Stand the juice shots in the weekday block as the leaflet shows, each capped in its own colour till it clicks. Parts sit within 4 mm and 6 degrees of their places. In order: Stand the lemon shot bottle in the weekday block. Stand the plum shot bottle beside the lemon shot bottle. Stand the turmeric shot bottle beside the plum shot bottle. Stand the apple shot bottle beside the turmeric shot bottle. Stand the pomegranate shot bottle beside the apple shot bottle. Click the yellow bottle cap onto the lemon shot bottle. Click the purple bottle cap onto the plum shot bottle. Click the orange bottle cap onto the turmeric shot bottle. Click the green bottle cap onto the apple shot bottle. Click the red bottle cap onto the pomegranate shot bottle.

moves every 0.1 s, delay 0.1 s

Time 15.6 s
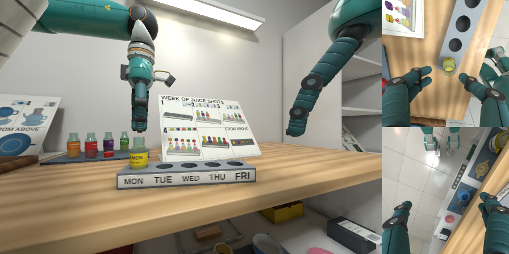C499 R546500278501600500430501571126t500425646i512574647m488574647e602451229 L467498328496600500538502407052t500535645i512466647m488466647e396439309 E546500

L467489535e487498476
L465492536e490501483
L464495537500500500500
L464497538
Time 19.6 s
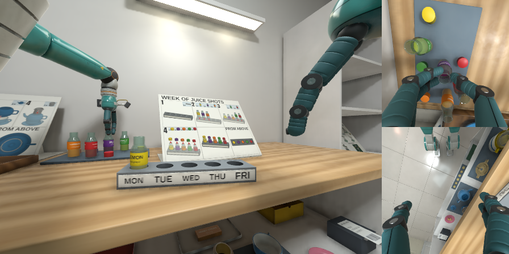C499 R546500278501600499430501571126t500425646i512574647m488574647e602451229 L412505386500600500537500407015t500517645i512488647m488482647e396444313 E546500

Li500507497m500511497
L500498500
L500493500
L501486499
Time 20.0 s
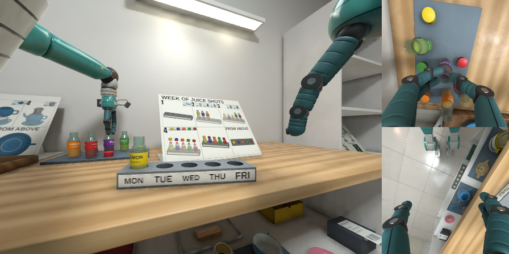C499 R546500278501600499430501571126t500425646i512574647m488574647e602451229 L412505386500600500537500407014t500517645i512488646m488482647e396444313 E546500

L508480493
L516477486t500488496i500508497m500511496e496498493
L525476478499500500500t500487495i500509497m500513496e494498490
L532477472t500485494i500510496m500514495
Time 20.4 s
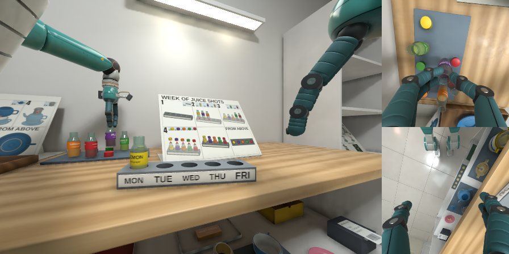C499 R546500278501600499430501571126t500425646i512574647m488574647e602451229 L417496382500600500537500407014t500516645i512489646m488482647e396443311 E546500

L536480469
L538482468
L538483467
L538484467
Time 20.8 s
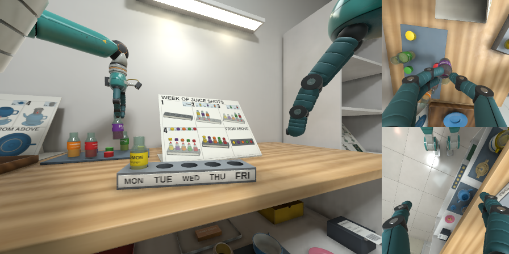C499 R546500278501600499430501571126t500425646i512574647m488574647e602451229 L433488369500600500537500407014t500516645i512489646m488482647e394441306 E546500

L538485468e501501502
L539486468e503503507
L539486468
L539485467
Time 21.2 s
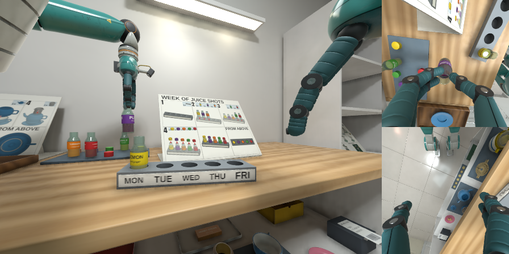C499 R546500278501600499430501571126t500425646i512574647m488574647e602451229 L450481355500600500537500407013t500516645i512489646m488482647e394440306 E546500

L539487467m500515494
L539489467
L539494467
L539499467
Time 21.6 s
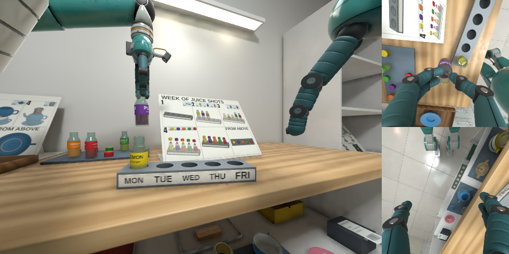C499 R546500278501600499430501571126t500425646i512574647m488574647e602451229 L467476340500600500537500407013t500516645i512489646m488482647e399441314 E546500

L538509468
L535518472
L526526479
L516530487
